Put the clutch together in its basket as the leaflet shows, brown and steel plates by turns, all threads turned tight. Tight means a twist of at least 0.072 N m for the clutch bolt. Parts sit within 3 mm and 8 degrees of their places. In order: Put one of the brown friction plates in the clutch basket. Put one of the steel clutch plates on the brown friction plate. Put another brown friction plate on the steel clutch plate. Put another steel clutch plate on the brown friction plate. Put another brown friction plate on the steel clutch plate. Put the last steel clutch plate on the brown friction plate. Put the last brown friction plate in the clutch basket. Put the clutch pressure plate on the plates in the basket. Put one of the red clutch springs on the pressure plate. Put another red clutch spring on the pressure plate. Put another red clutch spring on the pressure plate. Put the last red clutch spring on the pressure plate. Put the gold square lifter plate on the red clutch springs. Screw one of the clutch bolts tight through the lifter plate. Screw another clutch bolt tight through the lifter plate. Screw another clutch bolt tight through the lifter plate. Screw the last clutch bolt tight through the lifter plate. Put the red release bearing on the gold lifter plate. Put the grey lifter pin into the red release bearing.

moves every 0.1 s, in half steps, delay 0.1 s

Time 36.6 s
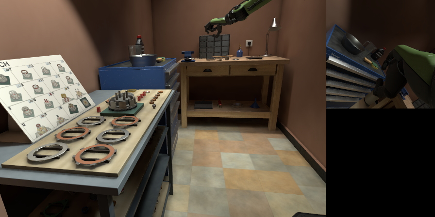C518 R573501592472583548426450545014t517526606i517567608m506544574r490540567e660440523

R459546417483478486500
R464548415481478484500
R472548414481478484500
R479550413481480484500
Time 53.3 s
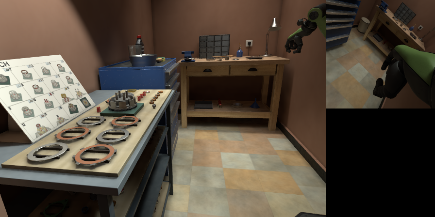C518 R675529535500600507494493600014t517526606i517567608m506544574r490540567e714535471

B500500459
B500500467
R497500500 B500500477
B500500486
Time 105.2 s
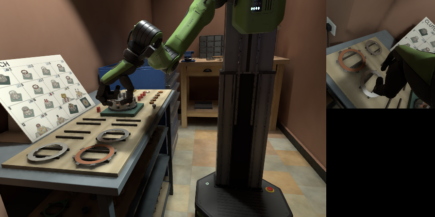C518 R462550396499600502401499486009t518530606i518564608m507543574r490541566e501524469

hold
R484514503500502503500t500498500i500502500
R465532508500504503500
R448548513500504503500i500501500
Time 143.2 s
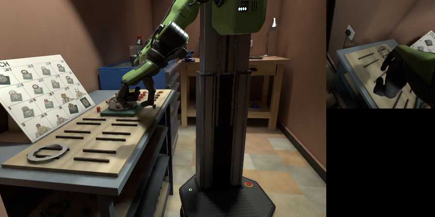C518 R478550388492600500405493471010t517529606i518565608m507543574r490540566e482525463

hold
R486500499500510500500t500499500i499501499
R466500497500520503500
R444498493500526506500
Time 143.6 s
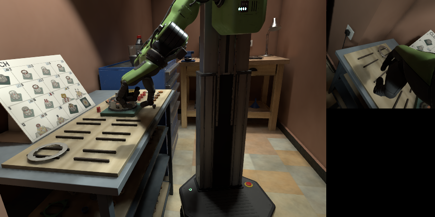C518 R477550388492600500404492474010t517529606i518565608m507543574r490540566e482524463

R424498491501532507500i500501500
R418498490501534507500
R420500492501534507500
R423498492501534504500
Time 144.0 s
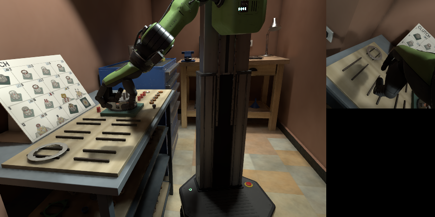C518 R462550387488599503401488496012t517528606i517566607m507543574r490540566e479521458

R425498492501536502500
R431498493503536500500
R432498494502534499500
R420498492499530498500
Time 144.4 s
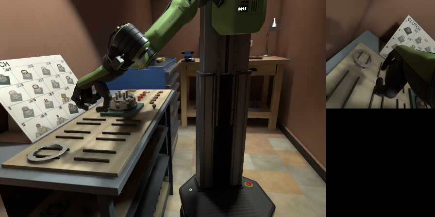C518 R446550385488599508403487523012t517528606i517566607m507543574r490540566e478516449

R403498491499524498500
R394498490499514496500
R394498490498502494500
R394498490496490495500
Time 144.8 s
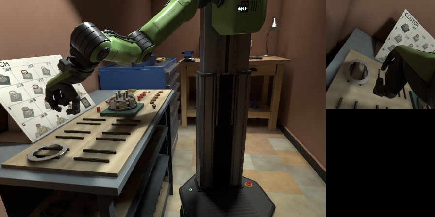C518 R426550383493599509409490540012t517528606i517566607m507543574r490540566e476509439

R400498490496480498500
R420498492496478501500
R447498493496480501500
R472498495498488501500
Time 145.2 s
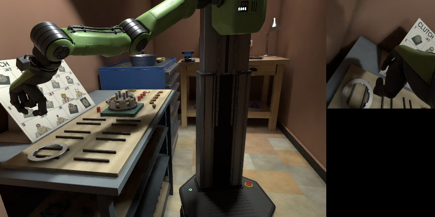C518 R406550381495600506405494531012t517528606i517566607m507543574r490540566e473500433

hold
hold
hold
hold
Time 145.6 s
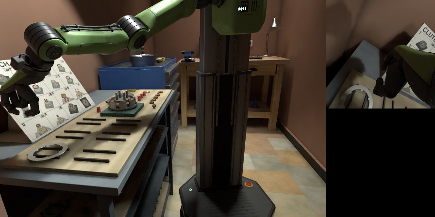C518 R402550381495600506404494526012t517528606i517566607m507543574r490540566e473498432

R502508499e500510500
R502524499e500524500
R502540499e500538500
R500550500e502544499
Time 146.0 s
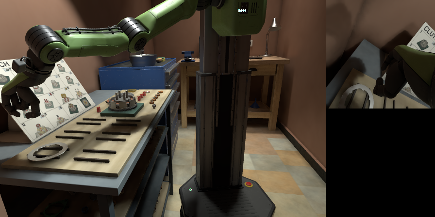C518 R402552381495600505404493526012t517528606i517566607m507543574r490540566e473501433

R500554500e502546499
R500548500e502544499
R500544500e500544500
R500542500e500542500
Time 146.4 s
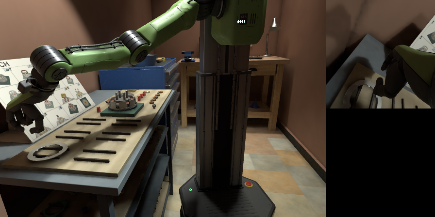C518 R402564381495600505403494525012t517528606i517566607m507543574r490540566e473511433

R500540500e500542500
R500530500e497540500
R500514500
hold
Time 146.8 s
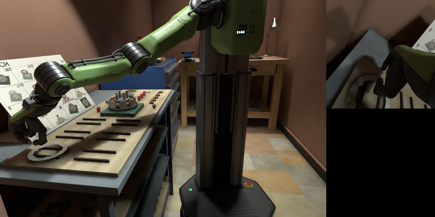C518 R402572381495600506404493526012t517528606i517566607m507543574r490540566e473520433

hold
hold
hold
R503498503500506500500
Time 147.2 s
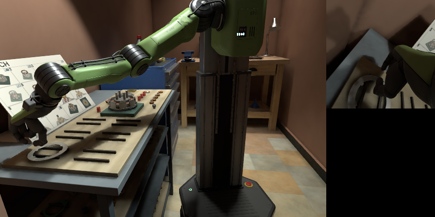C518 R402572381495600506404493526012t517528606i517566607m507543574r490540566e473521433

R503496510498512501500
R504494515498516501500
R506496516497518500500
R505504512497516500500
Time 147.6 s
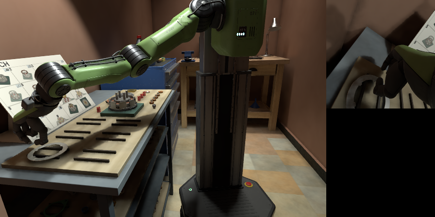C518 R403572383494600505406493533012t517528606i517566607m507543574r490540566e472521433

R502510509497510500500
hold
R501502502
R502500499500500500500
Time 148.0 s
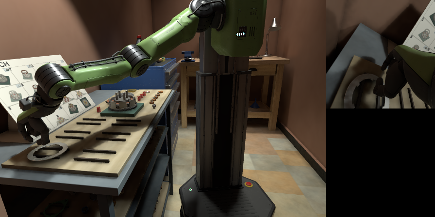C518 R403573384495600504409494540012t517528606i517566607m507543574r490540566e472521433

hold
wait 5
R500510500
R501522502500498500500
R503524500
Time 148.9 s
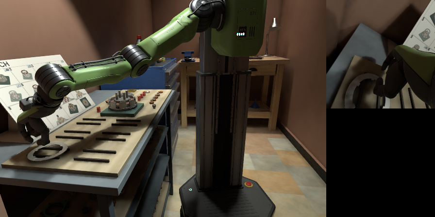C518 R403574384495600503409494540012t517528606i517566607m507543574r490540566e473521433

R500518500500498500500
hold
R500502500
hold
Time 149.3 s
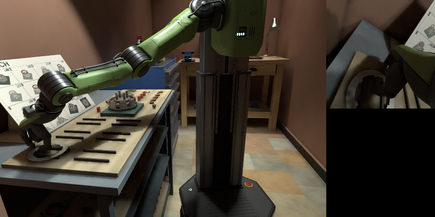C518 R403578384495600503408494539012t517528606i517566607m507543574r490540566e473522433

hold
Rt500505500i500495500
hold
Ri500495500
Ri500495500
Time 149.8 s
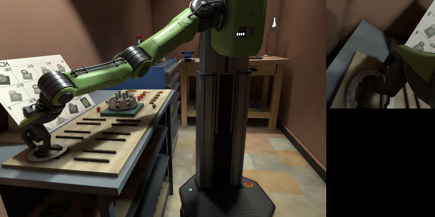C518 R403578384495600503408494539006t517532606i518562608m507543574r490540566e473522433

Rt500501500i500495500
Rt500502500i500496500
Rt500501499i500498499
Rt501502498i501497498m500500499r500500499
Rt501503498i501496498m500500498
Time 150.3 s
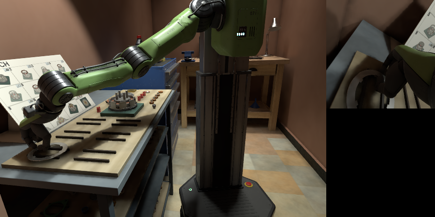C518 R403577384495600503408494539001t517534606i519557607m507543574r490540566e473522433

Rr500500498
Rt500504499i500495499m500500498
Rt500505498i501495498r500501498
R500496500t500506497i501494497m500500498
R501488502501502502500t500507497i501493497r500501498
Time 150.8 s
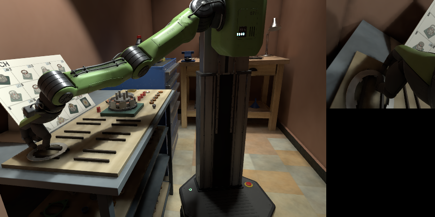C518 R403577384495600503408494539001t518534606i519557608m507543571r490540563e473522433

R501476502501504502500t501507497
R501468502500506500500m500500499
R500466500500506500500r500500499
R501474502t501504498i501496498
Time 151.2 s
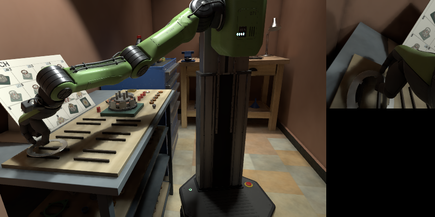C518 R403573385495600504409494541001t517534607i519556608m507543570r490541562e473521433

R503484500
Rr500500501
hold
R501498502500500500500
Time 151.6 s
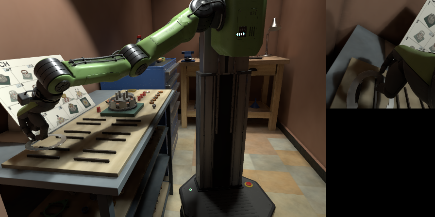C518 R404569385495600504410493543001t517534607i519556608m507543569r490541562e472520433

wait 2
R500496500
R500484500e500484500
R500468500e500468500
R500454500e500456500
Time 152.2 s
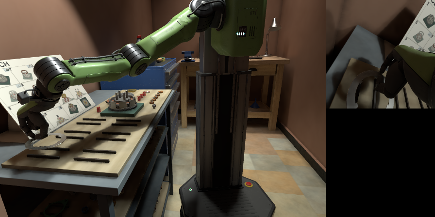C518 R404568385495600505410493543001t517534607i519556608m507543569r490541562e472519434

R501446502e497454500
R500444500e497452500
R500452500e500456500
R501458502e500458500
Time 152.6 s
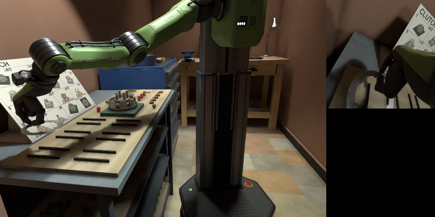C518 R403557385494600505410493543001t518534607i519556608m507543569r490541562e472509434

R503458500e500458500
R502462499e502458499
R500476500e502468499
hold
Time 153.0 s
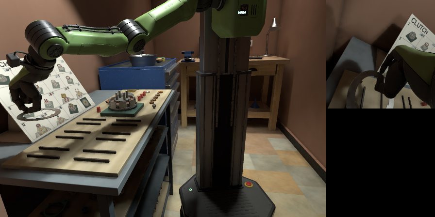C518 R404548385494600505410493543001t518534607i519556608m507543569r490541562e472500434

hold
hold
hold
hold
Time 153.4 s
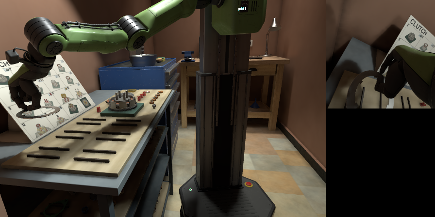C518 R403547385495600504410493543001t518534607i519556608m507543569r490541562e472498433

R521496506501508502500
R540496513504516502500
R558496516507518502500
R572496517508516504500
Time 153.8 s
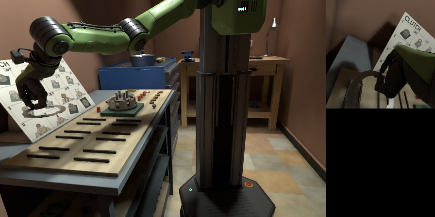C518 R409546386494600507413491549001t518534607i519556608m507543569r490541562e472500435

R581496515508508506500
R580494514506498508500
R567494508506484508500
R552496503504472507500
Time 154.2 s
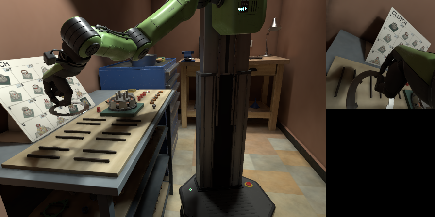C518 R425545389488599512415484551001t518534607i519556608m507543569r490541562e474507441

R547498497501466507500
R549498495501466507500
R556498497501466504500
R561498498500466503500
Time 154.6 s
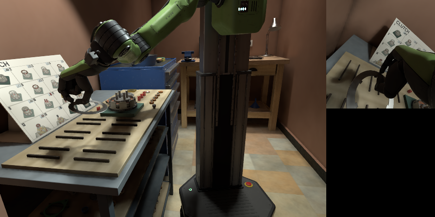C518 R436545389480597509407478528001t518534607i519556608m507543569r490541562e473511451

R568500497500466500500
R574500498500466497500
R575502499499466496500
R575502499499466493500
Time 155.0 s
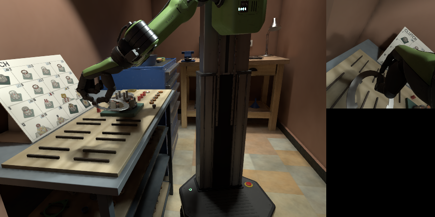C518 R450545389478597504403478503001t518534607i519556608m507543569r490541562e473514458

R578502499501466492500
R578504499501468492500
R575506502501472489500
R569504501504476489500
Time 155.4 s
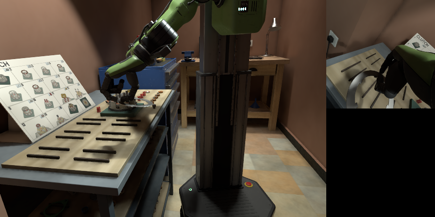C518 R467545389483598499404483479001t518534607i519556608m507543569r490541562e475518463

R555504500504484489500
R538504499502490493500
R520502499
R508500501500500497500
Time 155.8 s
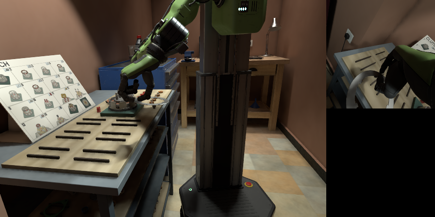C518 R477546389489599499406489468001t518534607i519556608m507543569r490541562e479523464

R503500500
hold
Rt501505497i500497498r500500499
R500500500 B499500493
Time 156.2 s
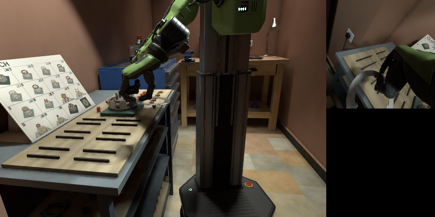C518 R478546389489599499406490469001t518534607i519556608m507543569r490541562e480523464

B497500481
B495500465
R498498504 B494500452
R498500504r500500501 B492500442
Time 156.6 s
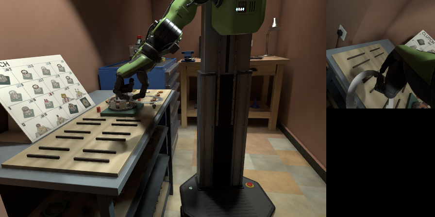C518 R471546398489599500404489475001t518534607i519556608m507543569r490541561e479523470

B491501435
R501500502500500500500 B490501429
R501498502 B490501426
B490501426
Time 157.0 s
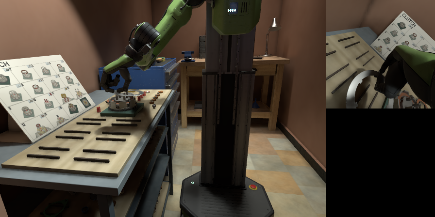C518 R453547426489599502401489495001t518534607i519556608m507543569r490541562e476523494

R500498500 B490501429
B491501435
B492501444
B494500454
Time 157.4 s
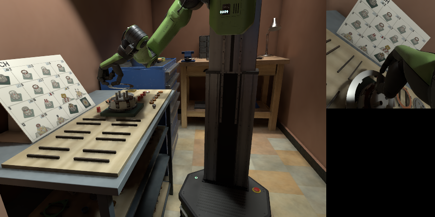C518 R442546458490599504402489516001t518534607i519556608m507543569r490541562e478523520

R500500497 B496500467
B497500480
hold
R500498497
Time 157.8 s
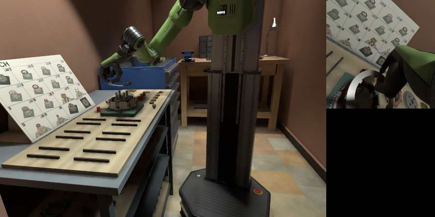C518 R439546472490599505404489525001t518534607i519556608m507543569r490541562e482523533

hold
R502500499
hold
hold
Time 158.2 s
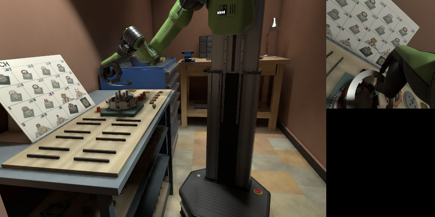C518 R439546471490599505404489524001t518534607i519556608m507543569r490541562e482523532

hold
hold
R500504497501492502500
R499510496501484502500
R499514493504478502500
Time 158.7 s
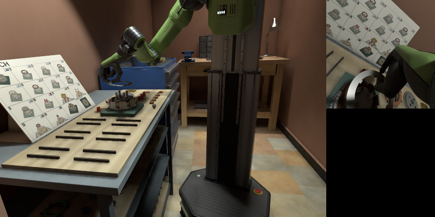C518 R439547471490599505403489522001t518534607i519556608m507543569r490541562e482523533

R499516490504474502500
R499516490503474503500
R501514492503478503500
R502510493501484502500
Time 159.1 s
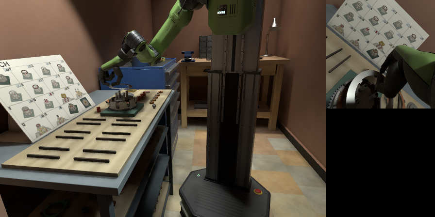C518 R439550469487599506401487504001t518534607i519556608m507543569r490541562e483522537

R502508496501488502500
hold
hold
R502500499
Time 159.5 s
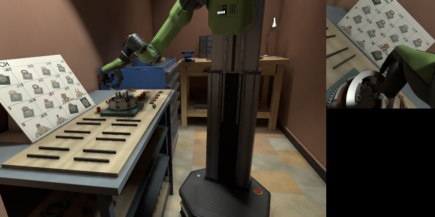C518 R439552468485599506401486495001t518534607i519556608m507543569r490541562e483522539

hold
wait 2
R500518497497498497500
R500536494498498494500
R499540496498500494500
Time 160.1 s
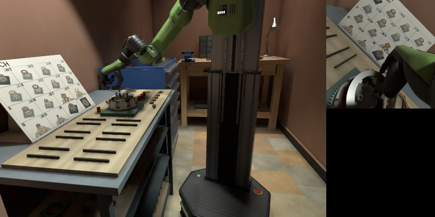C518 R439556468487599505401488494001t518534607i519556608m507543569r490541562e485523539

R499536498498500494500
R500522500
hold
hold
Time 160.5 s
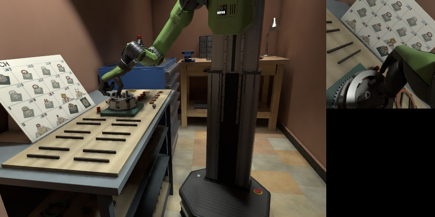C518 R439561467490599504401490494001t518534607i519556608m507543569r490541562e487524539

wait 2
R502508499
R503514500499500498500
R503516500499500498500
R500512500499500498500
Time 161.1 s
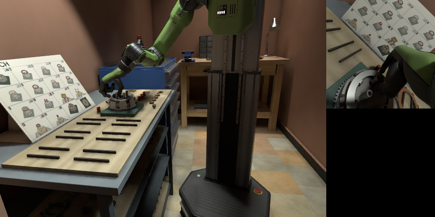C518 R439563468491600503401491494001t518534607i519556608m507543569r490541562e487525540

R500506500
R502502499
hold
hold
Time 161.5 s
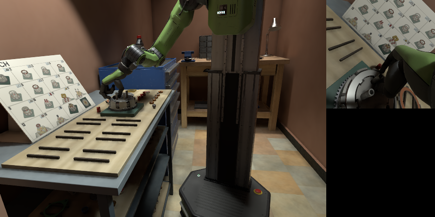C518 R439564467491600503401491494001t518534606i519556608m507543569r490541562e488525540

Rt500504498i500498500
Rt500501499i500499500
Rt500499500i500501500
Rt500497500i500502500
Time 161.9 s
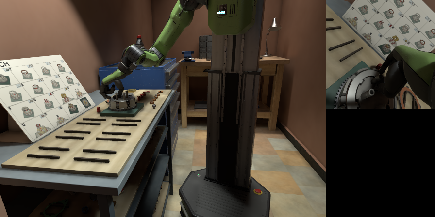C518 R439564467491600503401491494001t518534606i519556608m507543569r490541562e488525540

Rt500496501i499504500
Rt500496501i499504500
Rt500497500
Rt500497500
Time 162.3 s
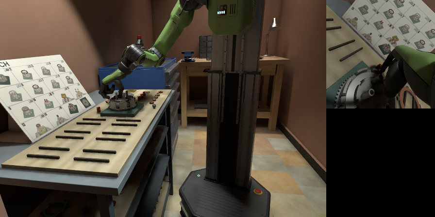C518 R439564467491600503401491494007t518530607i518560608m507543569r490541562e488525540

hold
hold
R500498500
R500484500501500502500
R500466500501502504500
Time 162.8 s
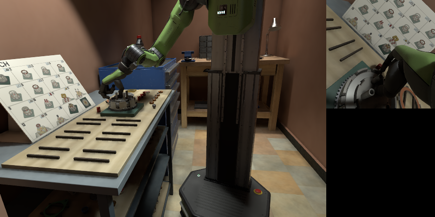C518 R439563467491600503401491494009t518528606i518561608m507543569r490541562e488525540

R500448500501508504500
R502440499501514504500t500501500
R502452499500514503500
R500472500498512501500t500502500i500502500m500500502r500499502
